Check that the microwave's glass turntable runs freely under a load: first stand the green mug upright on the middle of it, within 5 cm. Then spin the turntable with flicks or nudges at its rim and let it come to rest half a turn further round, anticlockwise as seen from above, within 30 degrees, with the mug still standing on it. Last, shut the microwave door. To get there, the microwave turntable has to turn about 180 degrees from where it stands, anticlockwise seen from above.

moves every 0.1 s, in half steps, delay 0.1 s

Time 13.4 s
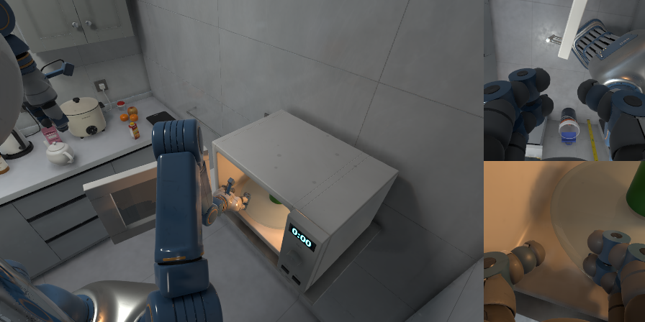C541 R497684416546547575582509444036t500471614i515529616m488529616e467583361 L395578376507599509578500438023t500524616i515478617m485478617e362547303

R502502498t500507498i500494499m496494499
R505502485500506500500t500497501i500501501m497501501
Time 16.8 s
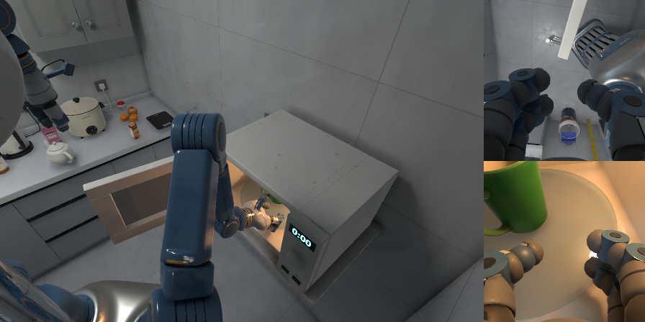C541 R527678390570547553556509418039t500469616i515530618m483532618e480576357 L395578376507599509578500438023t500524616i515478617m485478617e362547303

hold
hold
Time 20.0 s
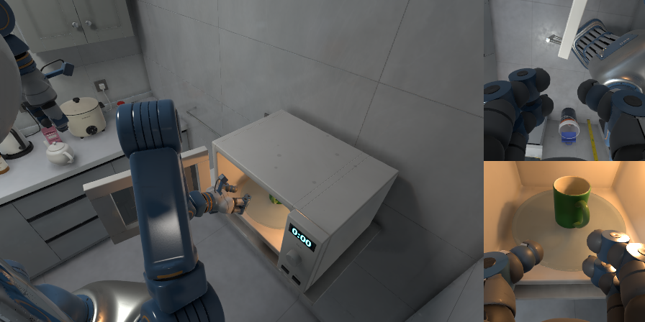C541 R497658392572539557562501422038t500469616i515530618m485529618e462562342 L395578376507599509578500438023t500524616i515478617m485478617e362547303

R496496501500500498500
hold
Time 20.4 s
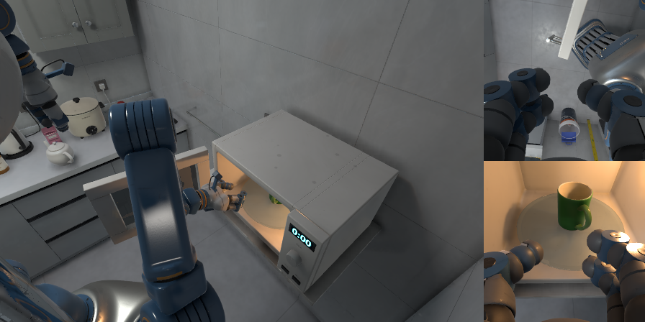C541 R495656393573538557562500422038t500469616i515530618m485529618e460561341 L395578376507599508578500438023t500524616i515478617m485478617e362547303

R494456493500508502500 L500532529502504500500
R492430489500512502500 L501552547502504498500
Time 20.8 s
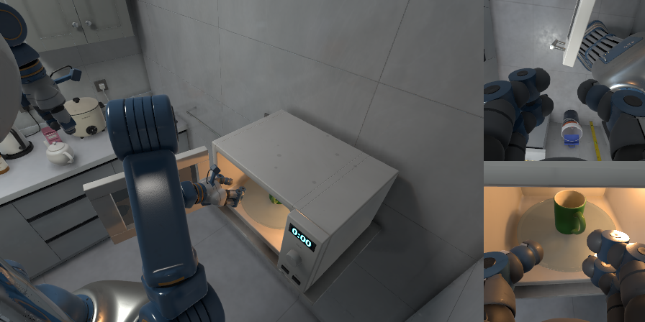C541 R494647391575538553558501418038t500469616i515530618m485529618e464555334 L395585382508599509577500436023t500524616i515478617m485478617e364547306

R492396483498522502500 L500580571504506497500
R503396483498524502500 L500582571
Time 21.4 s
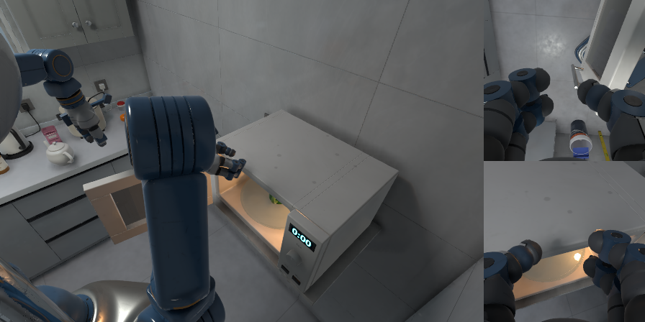C541 R496613386585543532535500406043t500466616i515532618m485532618e480545314 L395612405510599510574500433023t500524616i515478617m485478617e373549325

R566426493498526500500 L511600524500496502500
R556444495498520500500 L514602499
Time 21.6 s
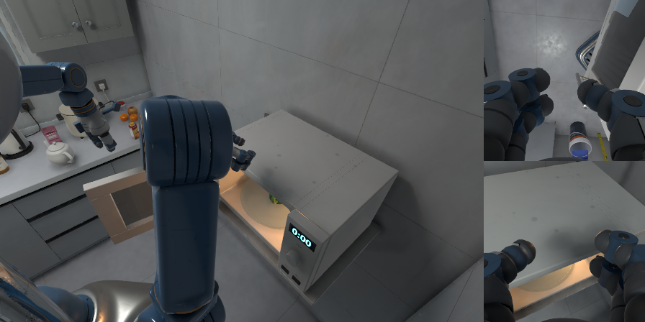C541 R503604385587544523525501403055t500460616i515538618m485538618e485545311 L396622411509599509575500434023t500524616i515478617m485478617e377551332

R540462494500514500500 L518596476500502500500
R520480496i500501500 L522574457502508500500
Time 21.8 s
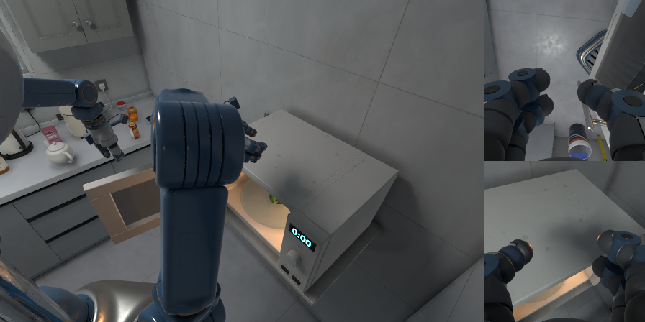C541 R509597385588545515517500401058t500459616i515539618m485540618e488545309 L398634411508599510576500435023t500524616i515478617m485478617e378552335

L527548443504512497500
R500498498 L534522434503516495500
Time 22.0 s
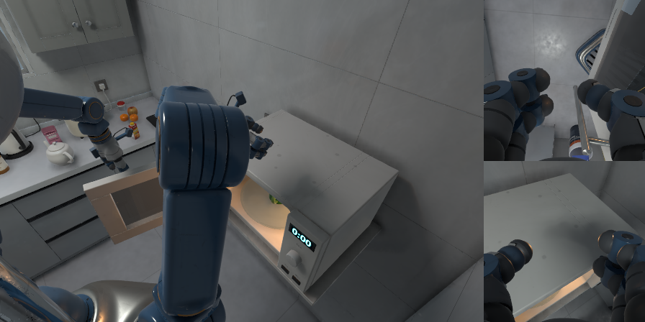C541 R512595385589545513514500401059t500459616i515540618m485540618e489545309 L400643407508599509574500433023t500524616i515478617m485478617e379552336

L535506430503520495500
L540498427503524495500
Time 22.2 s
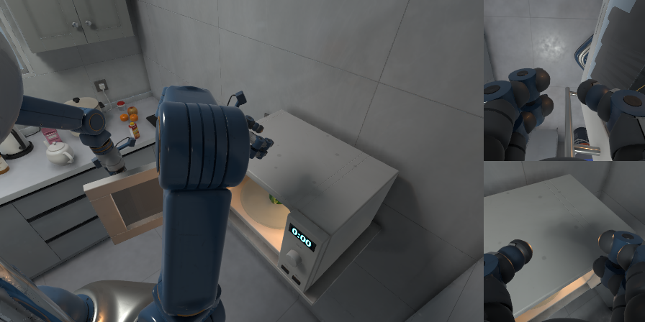C541 R512595385589544513514500401059t500458616i515540618m485541618e489545309 L404646400511599510570500429023t500524616i515478617m485478617e378551332

L546496423505524495500
L557496421505528493500
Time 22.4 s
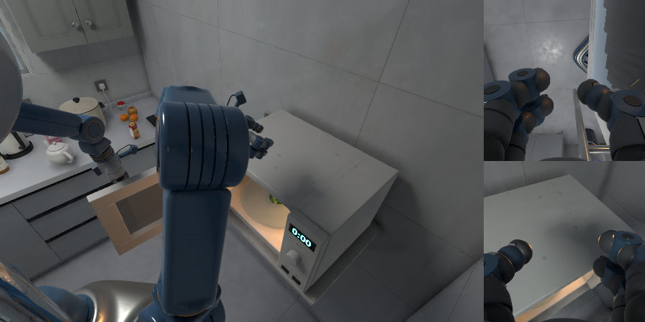C541 R512595385589544513514500401059t500458616i515540618m485541618e489545309 L408646392513599511563500423023t500524616i515478617m485478617e376549327

L565496419506530491500
L574496424506526489500
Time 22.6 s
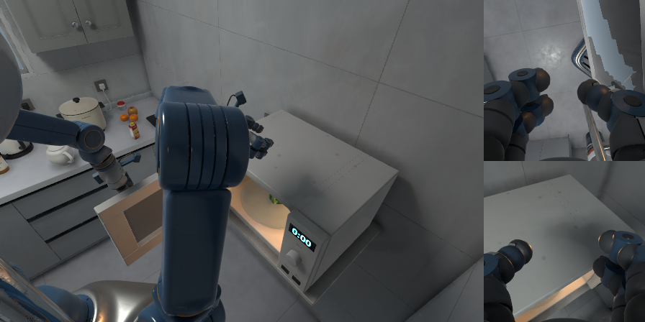C541 R512595384589544513514500401059t500458616i515540618m485541618e489545309 L414646383517598511555500416023t500524616i515478617m485478617e374548322

L581496428505524487500
L587494437505522487500
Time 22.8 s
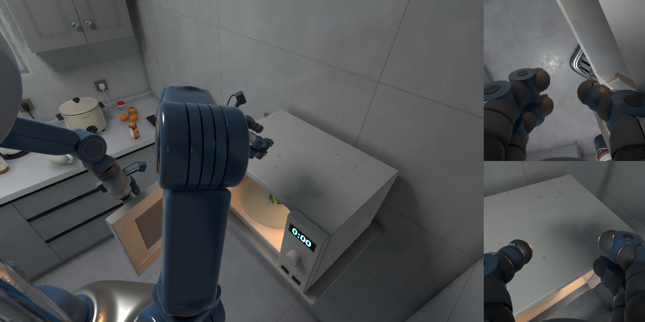C541 R512595384589544513514500401059t500458616i515540618m485541618e489545309 L423645375522597512546500411023t500524616i515478617m485478617e373547319

L591490445505518485500
L595486454505516485500
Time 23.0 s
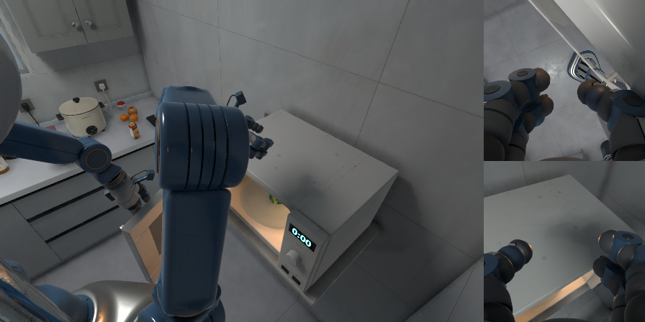C541 R512595384589544513514500401059t500458616i515540618m485541618e489545309 L432645368528595512538501408023t500524616i515478617m485478617e374546317

R500500500500502500500 L596484462505514483500
L600484470504510481500
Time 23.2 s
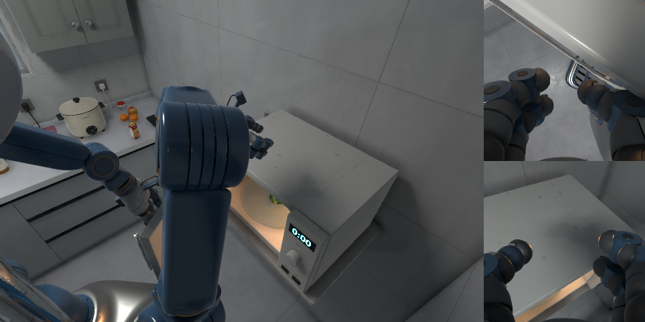C541 R512595384589544513514500401059t500458616i515540618m485541618e489545309 L443643363534593512532501405023t500524616i515478617m485478617e377546317

L603486475504508481500
L605488485505504476500
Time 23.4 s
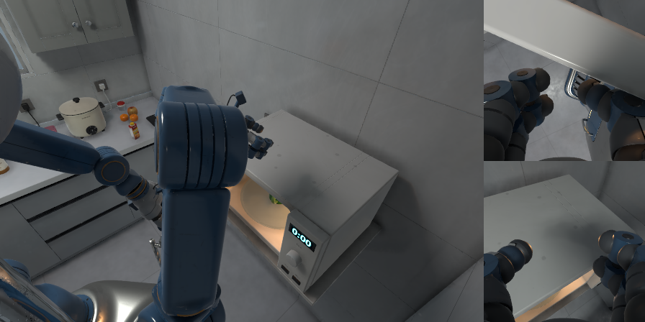C541 R512595385589544512513500401059t500458616i515540618m485541618e489545309 L454642359541590512528500404023t500524616i515478617m485478617e381545318

L607492495507502474500
L607496505509498472500
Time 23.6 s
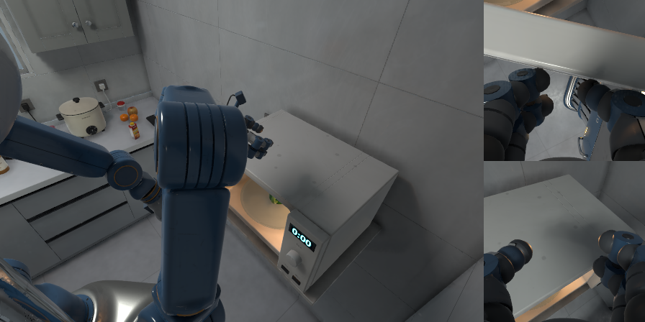C541 R512595385589544512513500401059t500458616i515540618m485541618e489545309 L466640357549586513527500404023t500524616i515478617m485478617e386546321

L605498513508494470500
L594500520509492472500
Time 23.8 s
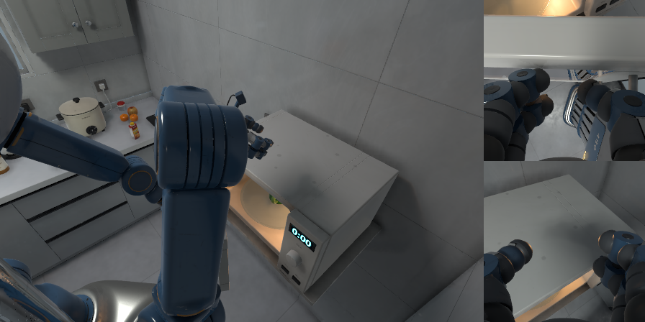C541 R512595385589544512513500401059t500458616i515540618m485541618e489545309 L478640358557581516527500404023t500524616i515478617m485478617e392547324

L582502524509490474500
L575500528507488476500
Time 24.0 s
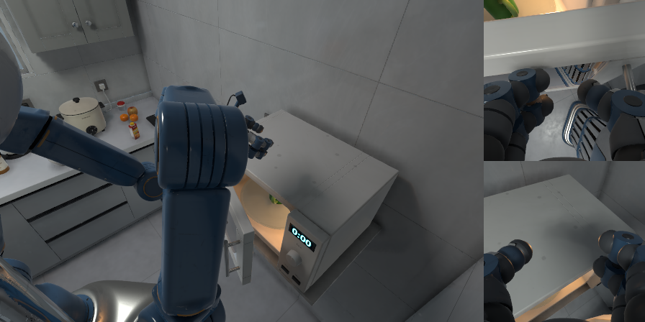C541 R512595385589544512513500401059t500458616i515540618m485541618e489545309 L488640360565574520530500405023t500524616i515478617m485478617e399549328

L565500530506488480500
L548500527505490485500
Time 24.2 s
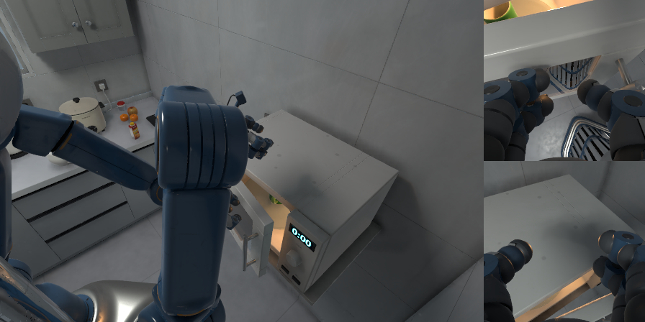C541 R512595385589544512513500401059t500458616i515540618m485541618e489545309 L497640363570567525534500406023t500524616i515478617m485478617e405551331

L535500523506492489500
L529500521504494491500
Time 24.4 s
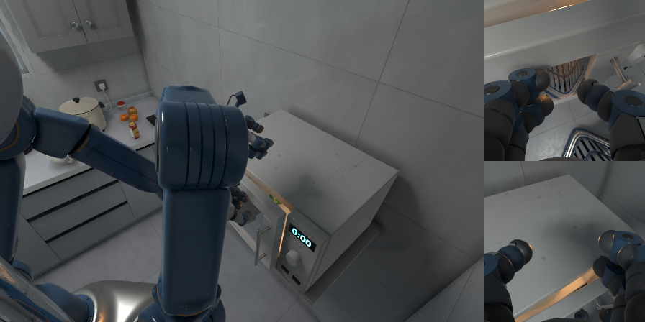C541 R512595385589544512513500401059t500458616i515540618m485541618e489545309 L503640366573562529537500407023t500524616i515478617m485478617e410553333

L531498520503496493500
R502500500 L533500524503496495500i503497502
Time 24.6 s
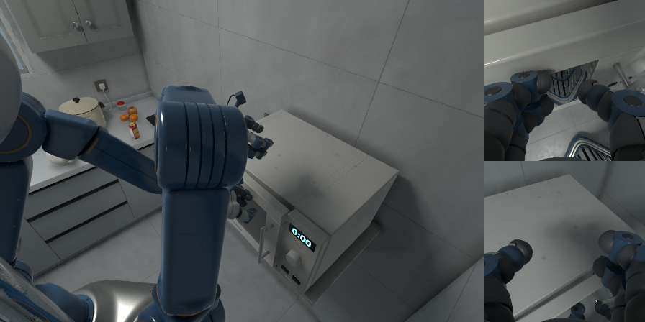C541 R511595384589544512513500401059t500458616i515540618m485541618e489545309 L505640368574559532540500408022t500524616i512480616m485478617e413554333

L537502523503496495500i504495503
L532504518i508491505
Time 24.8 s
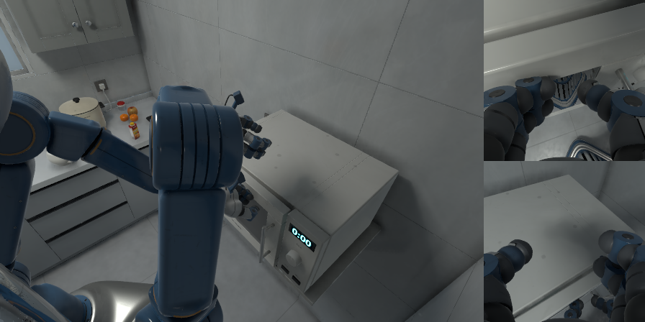C541 R510594384589544512513500401059t500458616i515540618m485541618e489545309 L507640369574558534542500409020t500524616i508484613m485478617e415555334

L523502514i510489506
Li512487507
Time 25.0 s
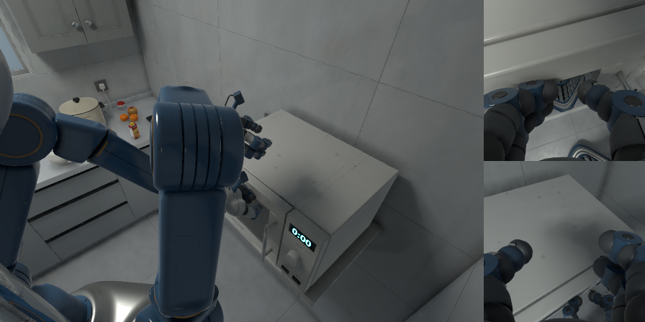C541 R511594384589544512513500401059t500458616i515540618m485541618e489545309 L509640370575556536543500410020t500524616i506485612m485478617e416556334

Li513485508
Li514484508
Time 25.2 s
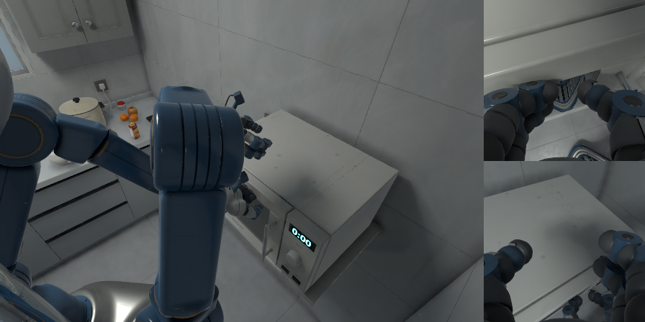C541 R511594384589544512513500401059t500458616i515540618m485541618e489545309 L509640370574556536543500410020t500524616i506485612m484478617e417556334

Li516482508
R509504506 Li517481508
R512504508 Li518479508
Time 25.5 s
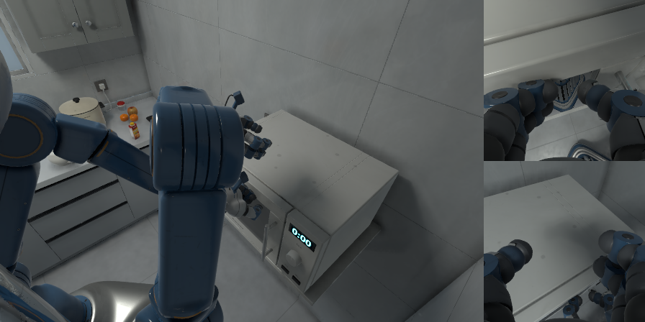C541 R511594384589544512513500401059t500458616i515540618m485541618e489545309 L509640370574556536543500410020t500524616i506485613m484478617e416556334

R514506509 Li519478508
R512506510 Li520476508
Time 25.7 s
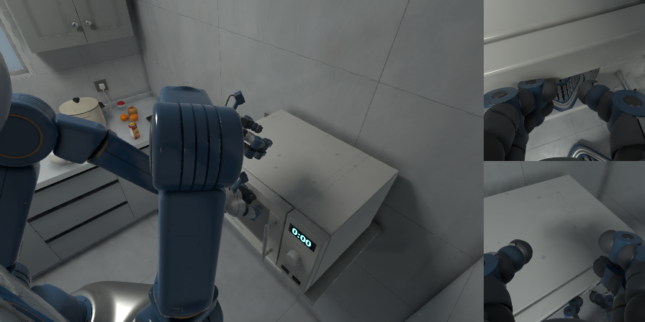C541 R511594384589544512513500401059t500458616i515540618m485541618e489545310 L509640370574557535543500410020t500524616i507484614m485478617e416556334

R510504508 Li521475507
Li522474507
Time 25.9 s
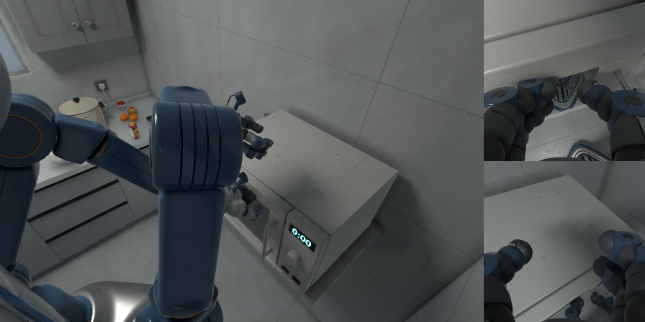C541 R512595385589544512513500401059t500458616i515540618m485541618e488545310 L509640369574557535543500410020t500524616i507484614m485478617e416556334

L520500518i523472506
Li523471506
L513496514i524470506
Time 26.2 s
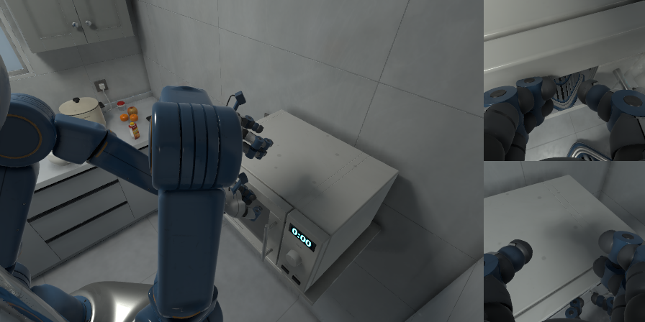C541 R512595384589544512513500401059t500458616i515540618m485541618e488545310 L509641369574557535543500410021t500524616i508483615m485478617e416556334

L503492505t500501500i525469505m500499500
L485484495t500507500i524463501m500493500
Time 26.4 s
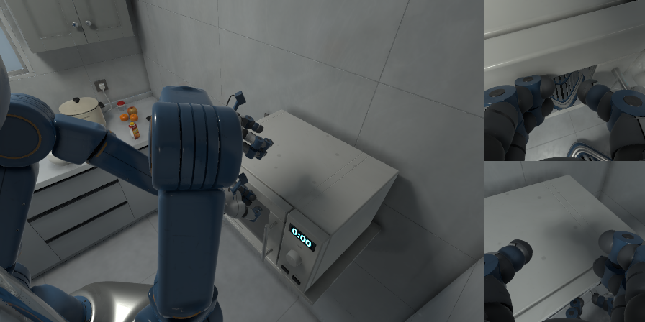C541 R512595384589544512513500401059t500458616i515540618m485541618e488545310 L508641368574557535543500410022t500524616i510481616m485478617e416556334

L465476479t500512500i522458496m500488500
L450474467t500516500i517456490m500483500
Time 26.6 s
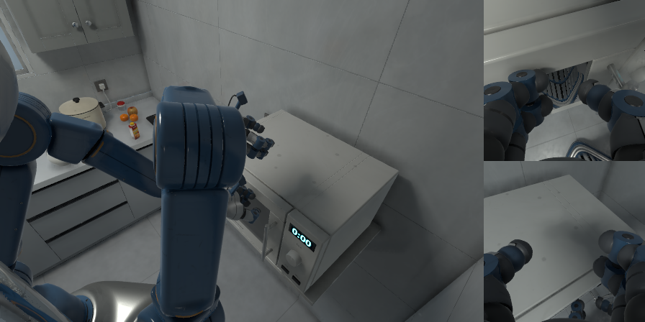C541 R513595385589544512513500401059t500458616i515540618m485541618e488545310 L507640367575557535542500409028t500526616i517473619m485476617e414554332

L445478458t500513500i507472490
L453482459i491506500
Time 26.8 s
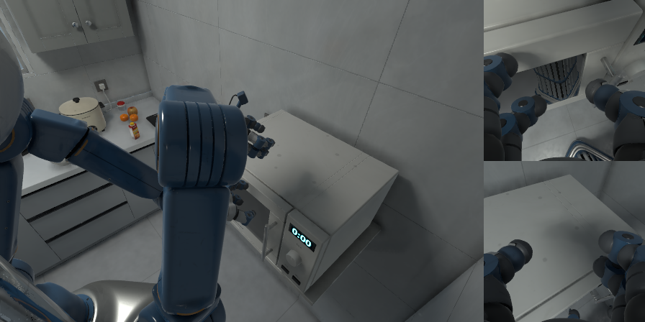C541 R513595386589544512513500401059t500458616i515540618m485541618e488545310 L501637363575556535543500410054t500534616i532446617m485468617e409551329

L467488470i488520503
L483494485i488521504
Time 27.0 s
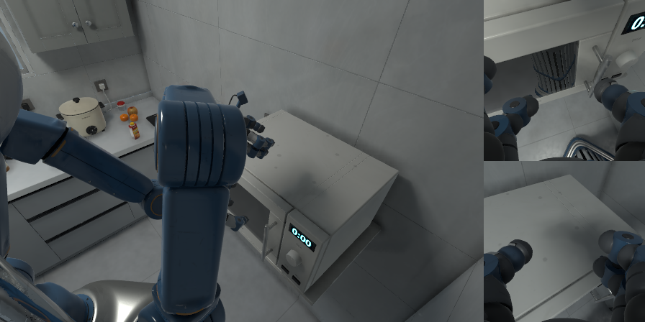C541 R512595385589544512513500401059t500458616i515540618m485541618e488545310 L496635359575556535542500409068t500540616i530438614m485462617e403548325

Li493514501
L500500500i494507500
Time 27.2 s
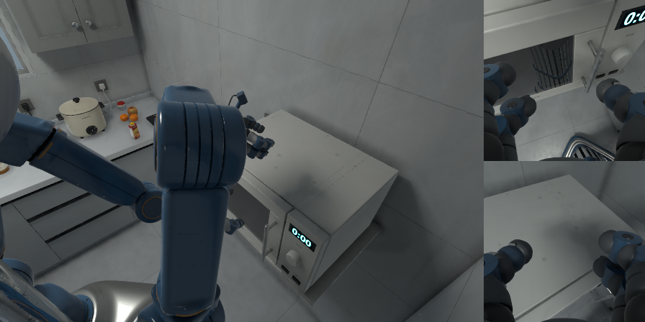C541 R513595385589544512513500401059t500458616i515540618m485541618e488545310 L494634357575556535542500409063t500542616i521452617m485460617e401548324

hold
hold
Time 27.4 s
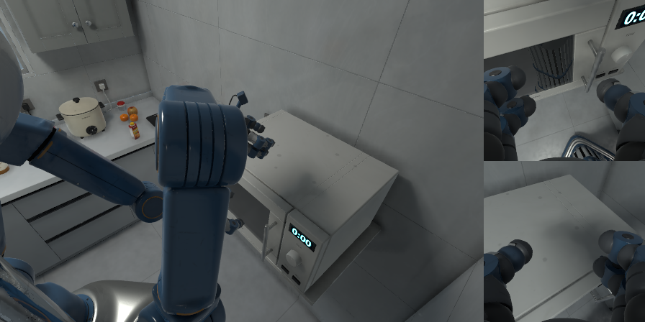C541 R513595386589544512513500401059t500458616i515540618m485541618e488545310 L494634357575556535542500409061t500542616i518458617m485460617e401547323

hold
hold
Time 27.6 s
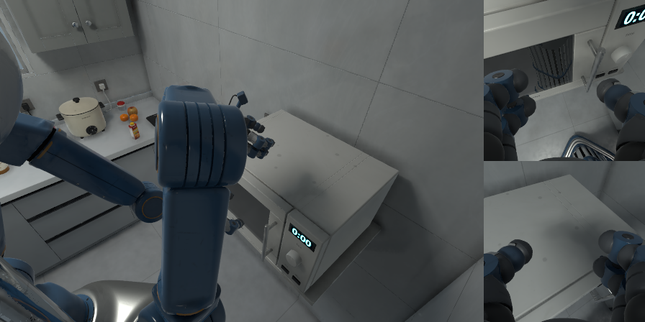C541 R513595385589544512513500401059t500458616i515540618m485541618e488545310 L494634357575556535542500409060t500542616i515459617m485460617e401547323

hold
hold
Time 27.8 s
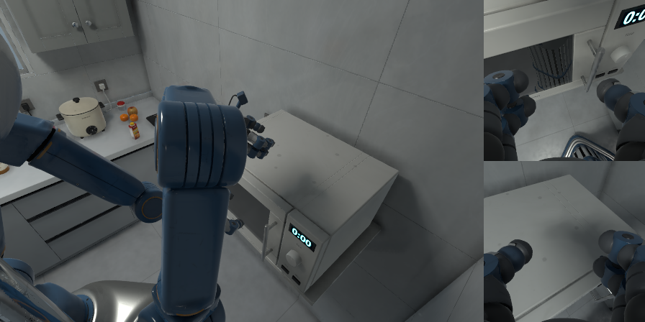C541 R513595385589544512513500401059t500458616i515540618m485541618e488545310 L494634357575556535542500409060t500542616i515459617m485460617e401547323

hold
hold
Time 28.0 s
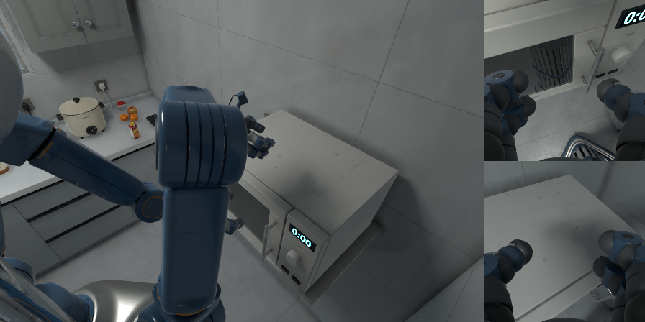C541 R513595385589544512513500401059t500458616i515540618m485541618e488545310 L494634357575556535542500409060t500542616i515459617m485460617e401547323

hold
hold
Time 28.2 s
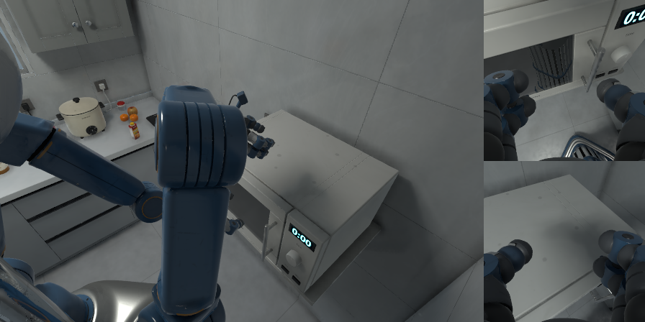C541 R513595385589544512513500401059t500458616i515540618m485541618e488545310 L494634357575556535542500409060t500542616i515459617m485460617e401547323

hold
hold
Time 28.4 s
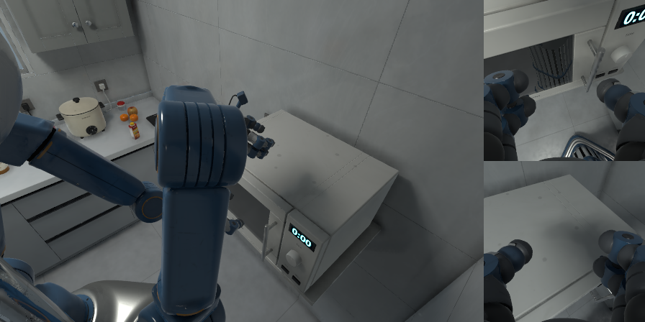C541 R513595385589544512513500401059t500458616i515540618m485541618e488545310 L494634357575556535542500409060t500542616i515459617m485460617e401547323

hold
hold
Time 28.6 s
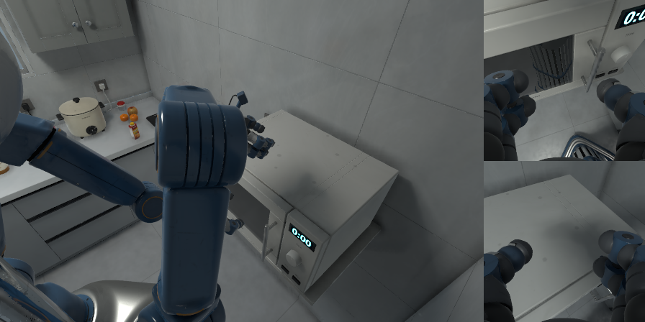C541 R513595385589544512513500401059t500458616i515540618m485541618e488545310 L494634357575556535542500409060t500542616i515459617m485460617e401547323

done
